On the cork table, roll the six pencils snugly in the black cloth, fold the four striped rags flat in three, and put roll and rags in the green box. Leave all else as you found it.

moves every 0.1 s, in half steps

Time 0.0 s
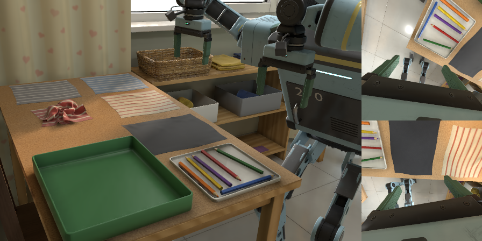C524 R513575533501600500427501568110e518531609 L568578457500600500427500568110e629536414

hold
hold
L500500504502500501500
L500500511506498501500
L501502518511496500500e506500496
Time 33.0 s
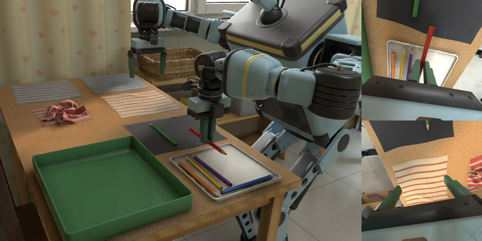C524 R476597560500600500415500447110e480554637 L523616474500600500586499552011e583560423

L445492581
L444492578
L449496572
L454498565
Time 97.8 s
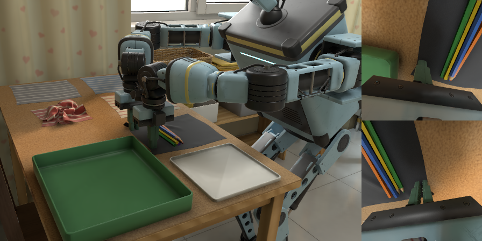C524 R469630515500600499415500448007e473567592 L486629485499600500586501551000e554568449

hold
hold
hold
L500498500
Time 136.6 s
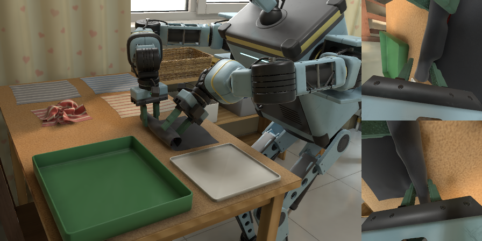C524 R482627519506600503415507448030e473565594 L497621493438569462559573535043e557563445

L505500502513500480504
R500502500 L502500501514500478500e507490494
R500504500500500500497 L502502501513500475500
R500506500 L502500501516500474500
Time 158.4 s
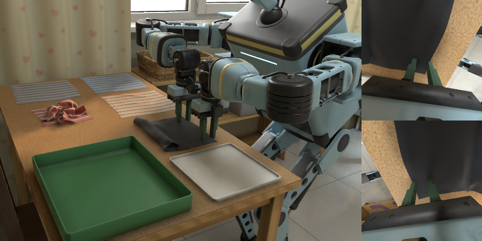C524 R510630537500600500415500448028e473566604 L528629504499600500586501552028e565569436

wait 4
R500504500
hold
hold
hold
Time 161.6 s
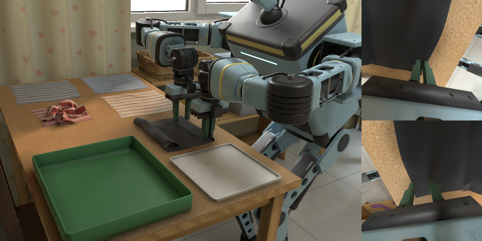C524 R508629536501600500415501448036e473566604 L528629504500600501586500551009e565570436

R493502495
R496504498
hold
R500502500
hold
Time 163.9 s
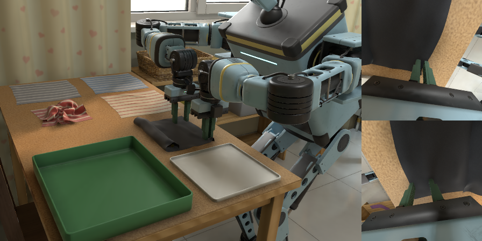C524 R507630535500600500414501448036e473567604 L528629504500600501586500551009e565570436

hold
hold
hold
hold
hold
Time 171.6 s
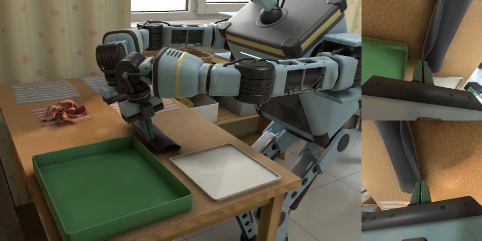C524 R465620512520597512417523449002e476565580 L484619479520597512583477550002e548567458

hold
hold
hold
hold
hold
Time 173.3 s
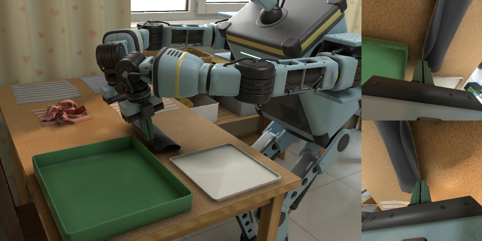C524 R465620512520597512417523449002e476565580 L484619479520597512583477550002e548567458

hold
hold
hold
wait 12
R497506497499500502500 L495508498497500503500
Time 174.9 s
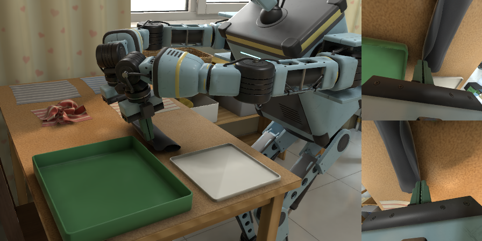C524 R465620512520597512417523449002e476565580 L484619479520597512583477550002e548567458

R493512495497500507500 L489514495494500508500
R493516495494500508500 L488516493493500510500
R495514498494500508500 L490512493495500511500
R495512498494500508500 L493512497495500511500
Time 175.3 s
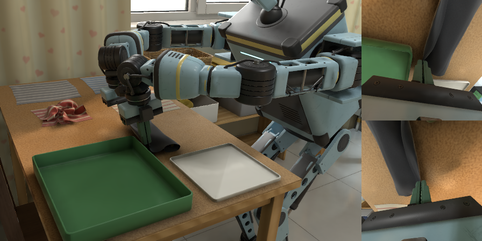C524 R464623511515598509416518449002e476566581 L482622478514599508584484551002e549567457

R496512498494500508500 L496514498493500510500
R496512498496500509500 L497514497494500508500
R496512498497500507500 L496512498497500507500
R496512498495500507500 L498510499497500507500
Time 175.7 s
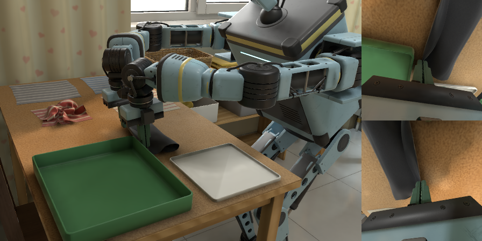C524 R463626511508599505415510448002e475567583 L481625477507600504585492552002e551568454

R498510499495502507500 L500510500495500507500
hold
R501502498499500502500 L500502500499500502500
hold
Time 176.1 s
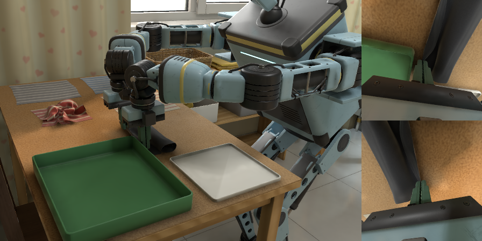C524 R463627511505600503414506449002e475567585 L481626477504600501586496552002e552569453

R500500500
hold
hold
hold
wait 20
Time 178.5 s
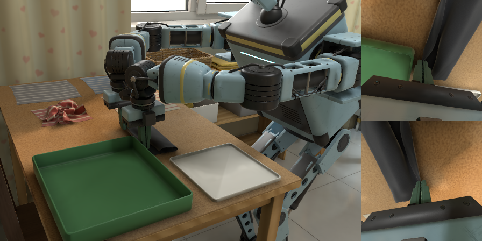C524 R463627511505600503415506448002e475567585 L481626477504600502586496552002e552569453

hold
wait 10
R500500500500500500510 L500500500500500500510
R500500500500500500512 L502500501
hold
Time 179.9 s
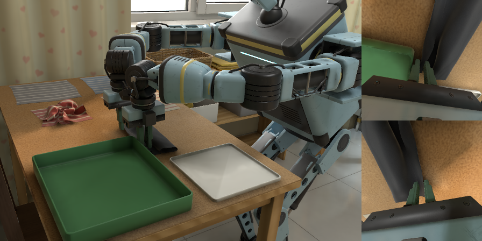C524 R463627511505600503415506448014e475567585 L481626478504600502586496552012e552569453

R498496499 L504498502
R496490498 L504490502
R497482497500500500504 L502482501500500500504
R495474496 L502474501e501480498
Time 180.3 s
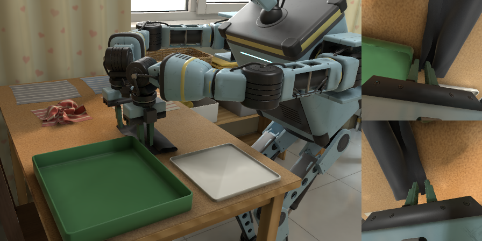C524 R462624510505600503415506448018e475566585 L481624478504600502586496552016e552568452

R493470497 L502468501
R495470498 L502470501
R498478499500500500507 L502478501500500500507
R500486500499500502500e499488502 L503486503
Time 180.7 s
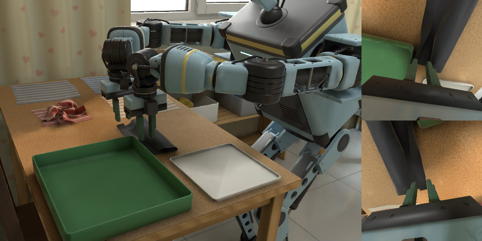C524 R461619510505600503415506448025e475563584 L482618478503600502586496552023e552564452

R504492502499500502508e499486506 L507492505499500502508
R512496503498500504500 L509496508
R520496504497500503510 L511496514497500503511
R525498507496500505500 L514500519496500505500
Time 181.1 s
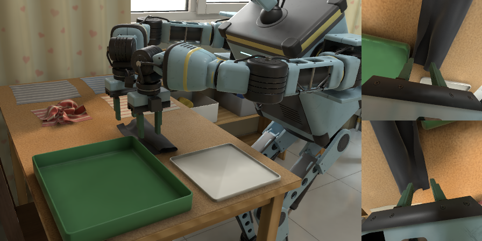C524 R464618511503600501414503448043e475562586 L484617481501600500586499552042e553563450

R526498509497500507513 L515498520497500507513
R533498510497500507500 L519498521497500507500
R537498510495500507514 L520498524495500507515
R541498511494500508500 L520500528495500507500
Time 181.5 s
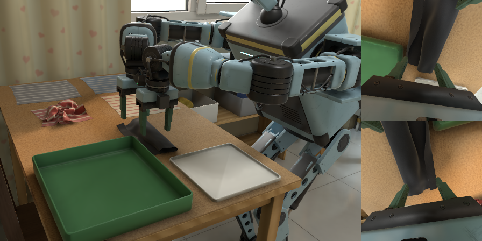C524 R471618513497600498414496448070e474561591 L488617486496600497585505552070e555563447

R540498513494500508500 L520500528497500507500e505488493
R526500509 L512498516498500505500e504488495
R510500502499500502500 L505498504
hold
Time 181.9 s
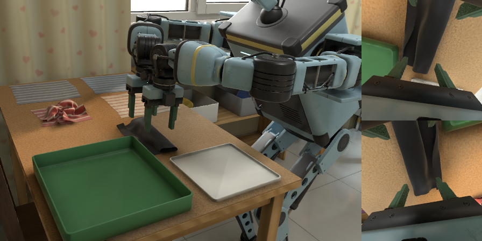C524 R476617514493600496415492448070e473560594 L490616489493600495585509552070e556561446

hold
R501510503501500498500 L503512503501500498500
R505522504501500498497 L505522504
R507528505502500496500 L505526504501500498500
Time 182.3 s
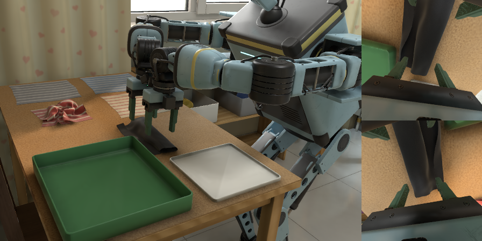C524 R477620515494600496415493448067e473562594 L491620489494600495585508552070e556563446

R507524503 L504524502501500498500
R504522502 L504522502
R502520501 L502520501
R502518501 L502518501
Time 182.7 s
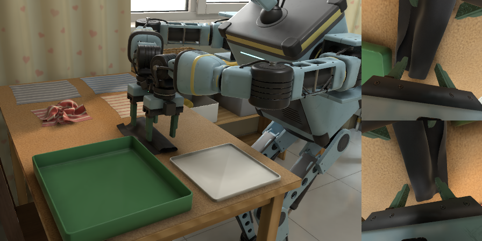C524 R478625515495600496415494448067e473564594 L491624490494600496585507552070e556565446

R502518501e500502500 L500516500
R500516500 L500516500
R500514500 L500516500
R500512500 L500512500
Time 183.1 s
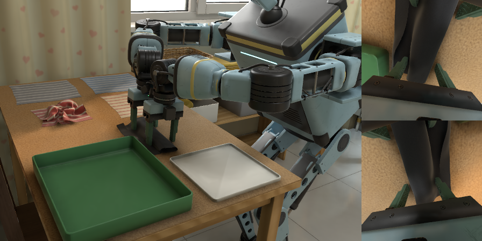C524 R478628515495600497415494448067e473565594 L492628490494600496585507552070e556567446

R498508499501500498506 L498508499500500500503
R496504498
R495502498503500499514 L496500498501500498508
R492500494 L493500497
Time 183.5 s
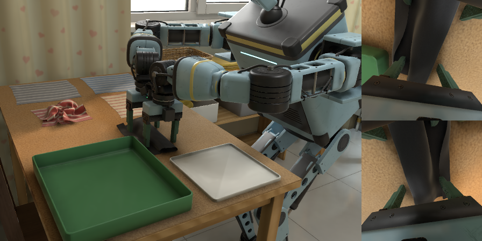C524 R477629515496600498415496448087e473566593 L491628489495600496585506552081e556568447

R488500493501500498515 L492500494501500498508
R486500492 L493500495
R486500492501500498507 L493500495500500500504
R490500493501500498500 L493500495
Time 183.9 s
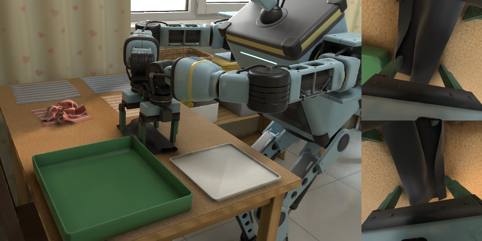C524 R474629513497600498415497448108e474566591 L489628488496600496585506552093e555568447

R493500495
R499498497498500504500 L498500499
R502494501498500505492 L500500500501500498497
R503496503498500505500
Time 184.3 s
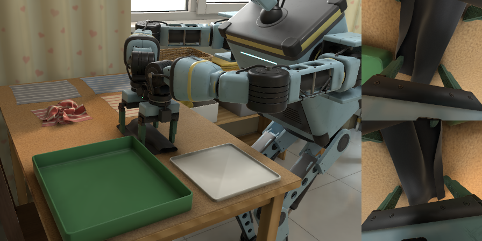C524 R474628513495600497415495448108e474566591 L489628488496600497585505552090e555568448

R503498503498500504480 L501500503502500501492
R507500503 L505500504
R510502507500500500463 L507500503500500500487
R514502508 L509500504
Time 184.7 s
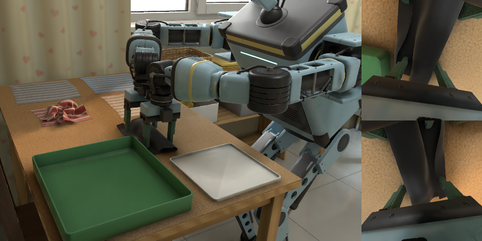C524 R475629514494600497415493448087e473566592 L490628489496600497586505552069e555568447

R514502508 L510502507
R508502506 L507500503
hold
L500500500
hold
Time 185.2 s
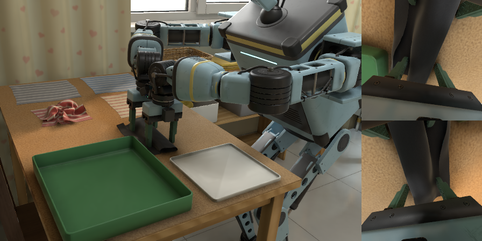C524 R477629515494600497415493448071e473566594 L491628489496600497585505552069e556569447

hold
R503500499502500495500
R504502500505500489497
R502502501505500489500
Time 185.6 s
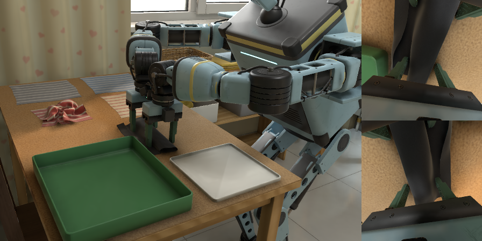C524 R477629515499600499414499448068e473567593 L491628489496600497585505552069e556569447

R500502500506500492500
R502500501505500493500
R502500501502500495504
R497500501501500498500
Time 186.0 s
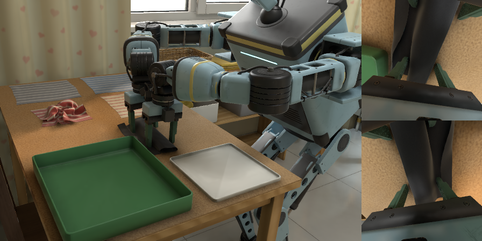C524 R478629515504600502415504448072e474568591 L491628489496600497585505552069e556569447

R496500498500500500507
R495500498e500492496
R493500497499500502506
R493500495
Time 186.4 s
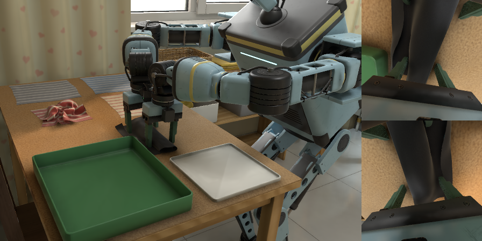C524 R476629514503600502414503448085e474567591 L491629489496600497586505552069e556569447

R495500496500500500506
R495500496500500500500
R495500498500500500507
R493500497
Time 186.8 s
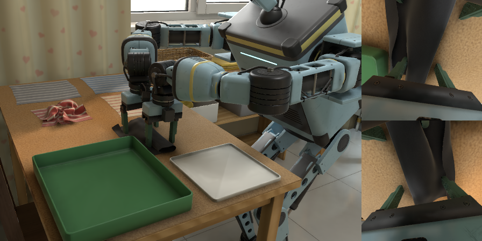C524 R475629514503600502415503448097e474567590 L491628489496600497586505552069e556569447

R493500495499500502505
R495502496
R495500498500500500505
R495500498
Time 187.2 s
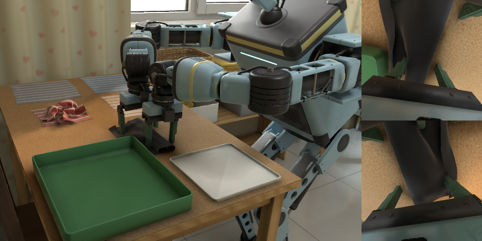C524 R474629513503600501415503448107e474567589 L491628489496600497585505552069e556569447

R495500496
hold
R498500499
hold
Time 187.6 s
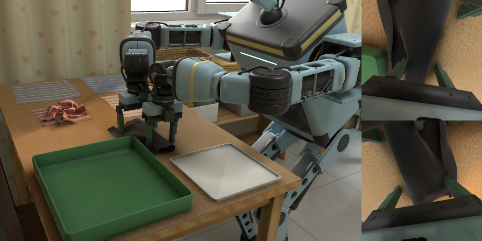C524 R473629512503600501415503448107e474567589 L491628489496600497585505552069e556569447

hold
hold
hold
hold
